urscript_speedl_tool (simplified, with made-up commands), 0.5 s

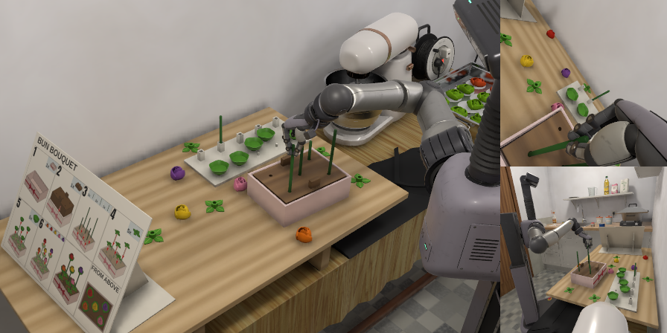R 123 852 1223, 0 100 0, -74 0 67, 1, tips 13 31 105, 20 43 106, 6 45 106, -8 34 52. Base. Camera 1167, 1 59 80, 100 -2 0

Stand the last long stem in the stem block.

speedl(in_tool([-0.001, 0.003, -0.050, 0.00, 0.00, 0.00]), a=5)
rq_move(185)
set_thumb([-0.001, -0.025, 0.001])
set_index([0.001, 0.036, -0.001])
set_middle([0.000, 0.029, 0.001])
set_ring([0.000, 0.000, 0.003])
set_base([0.000, 0.000, 0.000])
